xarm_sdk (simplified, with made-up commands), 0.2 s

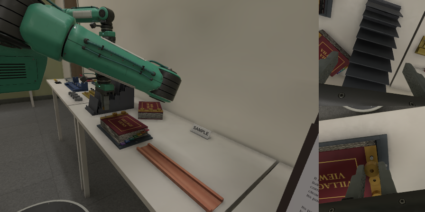R 394 -30 115, 0 0 -100, 6 100 0, 22. L 543 198 363, 0 0 -100, 0 100 0, 110. Base. Camera 7 -773 395, 69 66 -31, 70 -71 6
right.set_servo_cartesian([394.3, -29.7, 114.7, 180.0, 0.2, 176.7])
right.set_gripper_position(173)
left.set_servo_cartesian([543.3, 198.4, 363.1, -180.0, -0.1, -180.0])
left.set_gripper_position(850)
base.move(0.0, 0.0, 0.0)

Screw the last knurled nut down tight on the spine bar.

right.set_servo_cartesian([394.4, -29.5, 104.5, 180.0, 0.2, 176.6])
right.set_gripper_position(0)
left.set_servo_cartesian([543.4, 198.5, 363.1, -180.1, -0.2, -180.0])
